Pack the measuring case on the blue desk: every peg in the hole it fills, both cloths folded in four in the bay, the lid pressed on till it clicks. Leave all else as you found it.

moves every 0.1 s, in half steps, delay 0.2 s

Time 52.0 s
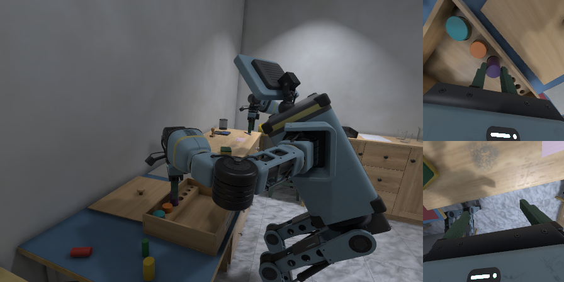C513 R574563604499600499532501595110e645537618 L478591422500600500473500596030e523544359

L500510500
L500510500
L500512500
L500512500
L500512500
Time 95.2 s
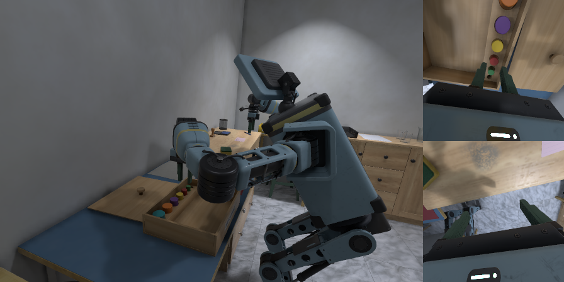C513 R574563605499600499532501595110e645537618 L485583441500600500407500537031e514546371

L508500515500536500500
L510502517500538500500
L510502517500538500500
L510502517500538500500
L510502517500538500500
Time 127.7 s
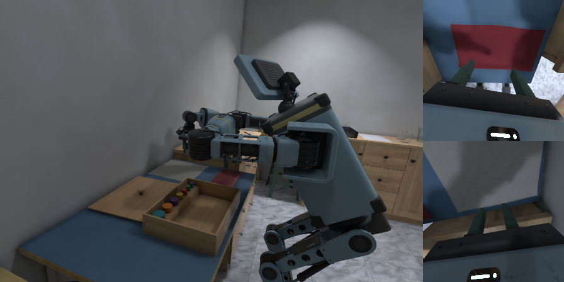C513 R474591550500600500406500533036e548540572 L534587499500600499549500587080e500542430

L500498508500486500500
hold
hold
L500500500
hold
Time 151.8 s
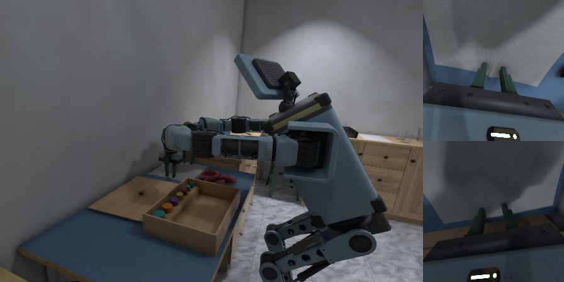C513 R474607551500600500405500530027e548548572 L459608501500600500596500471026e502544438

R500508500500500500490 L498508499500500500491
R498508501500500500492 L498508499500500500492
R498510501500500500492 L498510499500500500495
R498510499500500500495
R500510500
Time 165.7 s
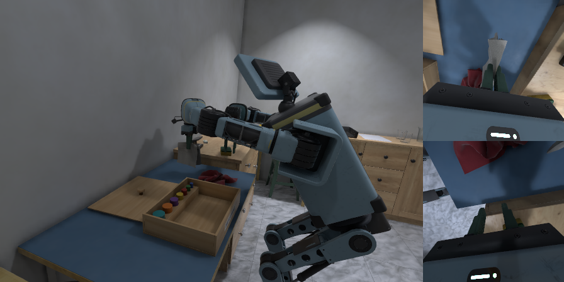C513 R535580531500600500404500530036e569535600 L479575522500600500530500596005e507526450

L501470498500502500500
L502448492500504500500
L505434483500506500500e505458483
L513442460
L522462436
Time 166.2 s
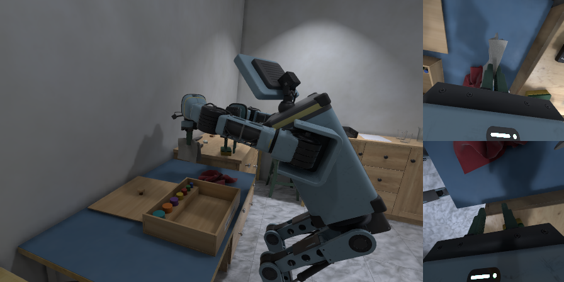C513 R535580531500600500404500530036e569535600 L479568521500600500532500595005e507523450

L527482412
L530494400
L532500395
L532502393e497502385
L532500393e506500390
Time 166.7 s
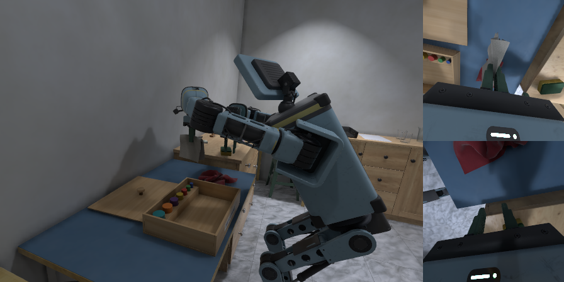C513 R535580531500600500404500529036e569535600 L485560500499600500533500595005e503517429

L534500395e514502392
L534502395e521504396
L532500395
L532500393
L534500393
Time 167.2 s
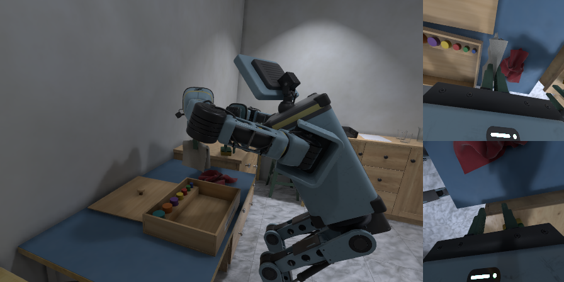C513 R535580531500600500404500529036e569535600 L493561471499600500533500595005e504518399

L534500393499502498500
L532500395
L532500395e563518408
L532500395
L529500402
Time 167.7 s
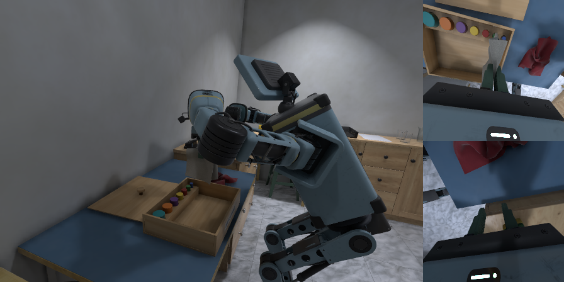C513 R535580531500600500404500530036e569536600 L502560440500600500533500594005e519524367

L527500412
L518500435
L511500460
L505500483
hold
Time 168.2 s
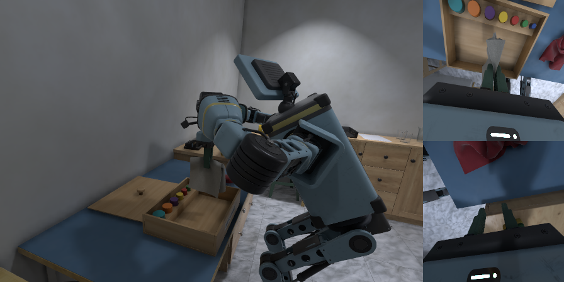C513 R535580531500600500404500530036e569536600 L507560419500600500533500594005e533530351

L500500500
hold
hold
hold
hold
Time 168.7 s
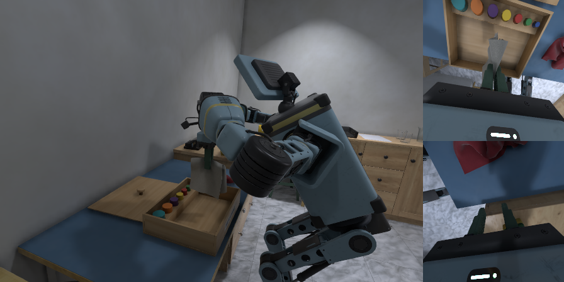C513 R535580531500600500404500530036e569536600 L508560419500600500533500594005e534530351

hold
hold
hold
hold
hold
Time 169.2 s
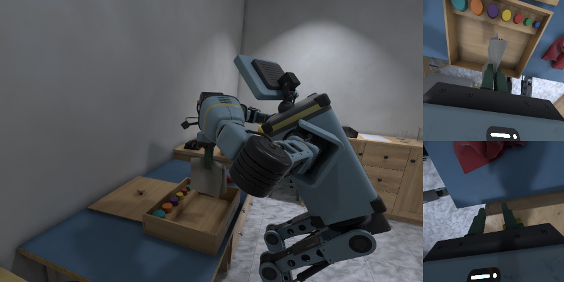C513 R535580531500600500404500529036e569536600 L508560419500600500533500594005e534530351

hold
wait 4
L500512500
L500526500
L501542498
L501554498
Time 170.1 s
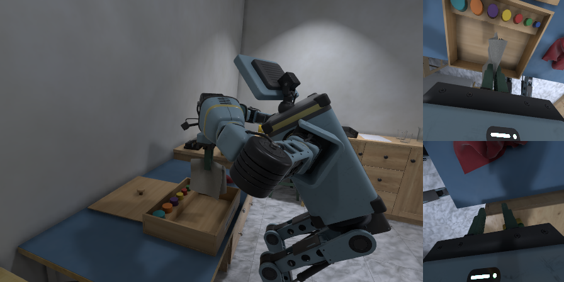C513 R535580531500600500404500529036e569536600 L508562419500600500533500594005e534530351

L501560498
L501562498
L500560494
L497558489
L492554477
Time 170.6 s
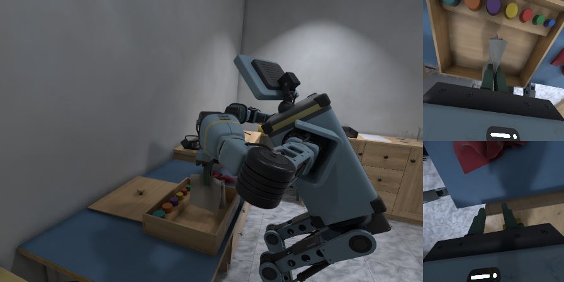C513 R535580531500600500404500530036e569536600 L508579418500600500533500594005e537536348

L488548468
L488544461
L487544459
L487542457
L487540457
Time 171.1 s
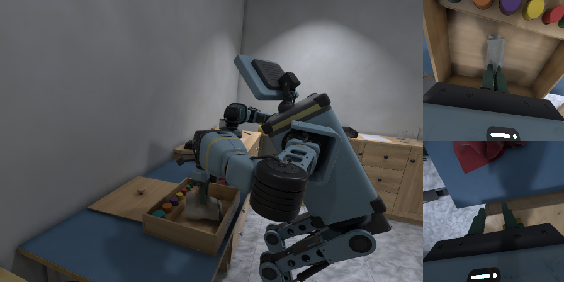C513 R535580531500600500404500530036e569536600 L505591411500600500534500594005e542539345

L487536457
L487530459
L488526461
L489522464
L490518468
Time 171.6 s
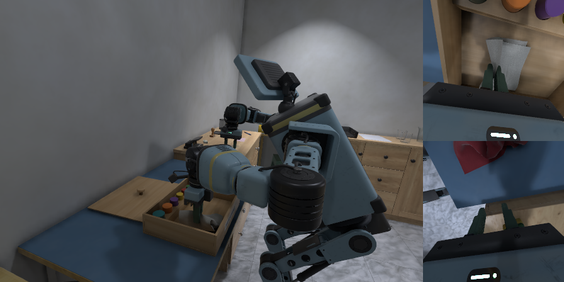C513 R535580531500600500404500530036e569536600 L501601399501600500533500594005e551541341

L492512475499500502517
L494504484
L496496491
L496488491
L494482484
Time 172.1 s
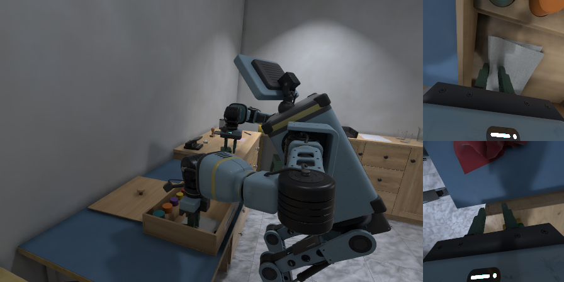C513 R535580531500600500404500530036e569536600 L499603393500600500533500594022e554541339

L495474482
L496466484
L502458492
L513456497
Re502500501 L534470499e527508493
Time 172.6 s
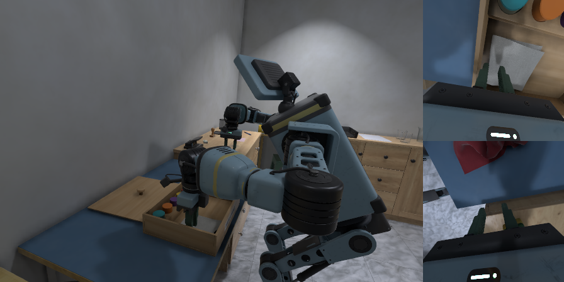C513 R535580531500600500404500530036e569536600 L498597389500600500533500594022e556540339

L552490500e540512490
L548510499
L536528498
L518546501501500498500
L506554500
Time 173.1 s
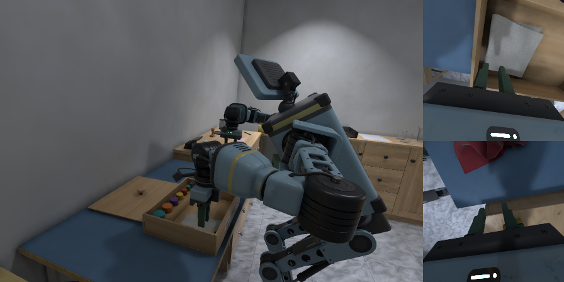C513 R535580531500600500404500529036e569535600 L508594389499600500533500594022e565542336

L500548500
L500534500
L500518500
hold
hold
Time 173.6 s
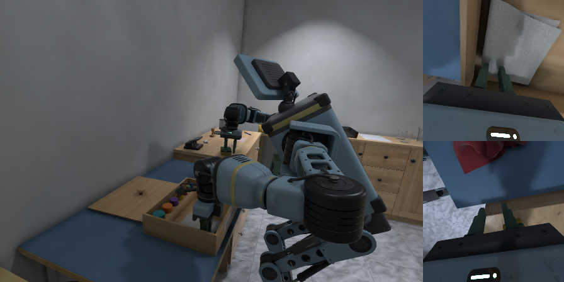C513 R535580531500600500404500530036e569535600 L509604389500600500534500594022e565541336

hold
R500504492 L498486499
R503508480 L496468501
R507516460 L491444502
R510524443500502500500 L491426504500500500514
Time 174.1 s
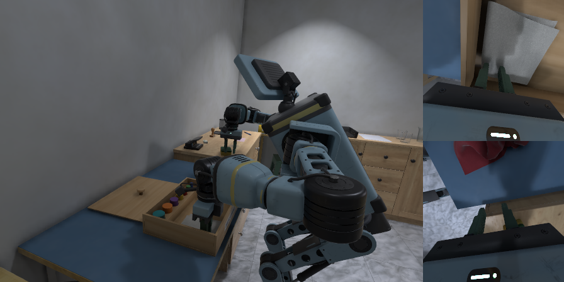C513 R535580530500600500404500530036e568536599 L509603389500600500533500594022e565541336

R512530429 L491428510e483502501
R512532420500504500500e452510441 L494442515500504500500e476506504
R511530424e457508440 L496464515500514500500e479500502
R510526434499502502500e466510451 L496480515500522500500
R509520455e477510464 L500490523501530498500
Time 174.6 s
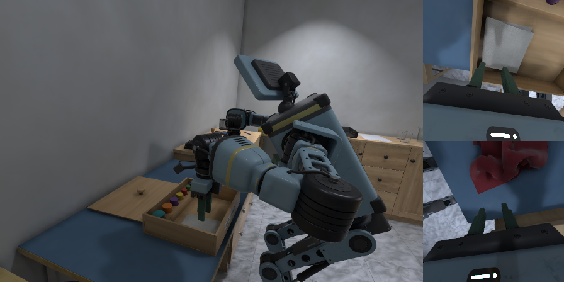C513 R537587513500600500405500532036e558538589 L507586391499600500536500593036e562542337

R506512473 L500490531500536500500
R501504488 L499490533500538500500
L499492533500538500500
L500492535500538500500
L500492535500538500500
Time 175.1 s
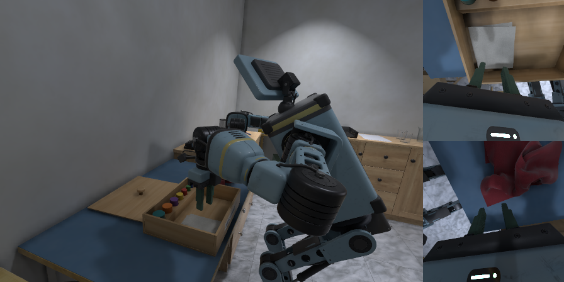C513 R538591504500600500405500532036e552540580 L507583398500600500562500578036e556540339

L501492534500540500500
L499492533500540500500
L499492533500538500500
L499490535500536500500
L500490535500538500500
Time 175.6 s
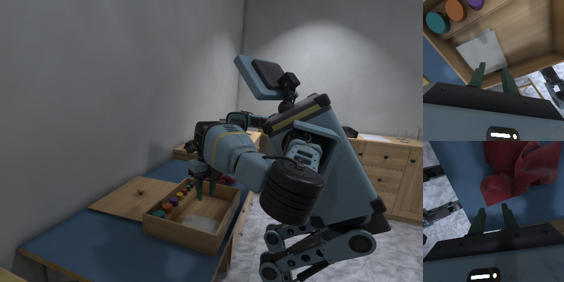C513 R538591504500600500405500532036e552540580 L507581408500600500588500548036e546538343

L500492535500538500500
L499492533502538501500
L499492533502538501500
L499492533500538500500e474486520
L500492535500538500500
